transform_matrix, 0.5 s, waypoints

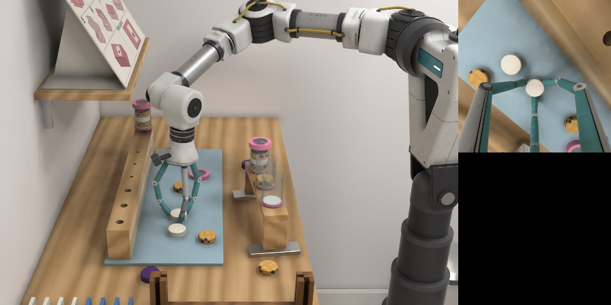R 592 -163 26, 6 2 -100, 15 -99 -1, 38, tips 0 -25 199, 23 13 199, -21 12 200. Base. Camera 685 1235 868, -14 -89 -43, -99 15 1
matrix: 0.987 0.151 0.058 0.592 0.150 -0.988 0.023 -0.163 0.061 -0.014 -0.998 0.026; gripper: 0.038; thumb: 0.000 -0.025 0.199; index: 0.023 0.013 0.199; middle: -0.021 0.012 0.200
base: 0.000 0.000 0.000

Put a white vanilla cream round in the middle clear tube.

matrix: 0.987 0.151 0.058 0.555 0.150 -0.988 0.023 -0.158 0.061 -0.014 -0.998 0.085; gripper: 0.034; thumb: 0.000 -0.024 0.198; index: 0.021 0.012 0.198; middle: -0.019 0.011 0.199
